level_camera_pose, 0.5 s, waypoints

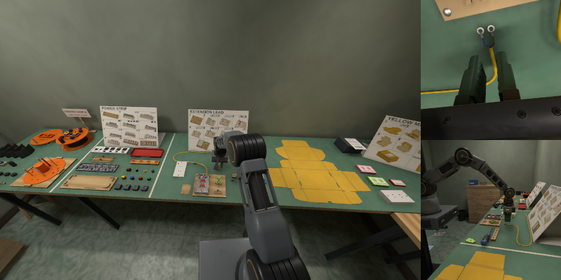R 56 700 570, 0 100 0, -100 0 7, 17. Base. Camera 745, 0 65 76, 100 0 0
R514675392500600500400500507017 B500500500

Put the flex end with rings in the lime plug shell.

R514682400500600500400500506017 B500500499
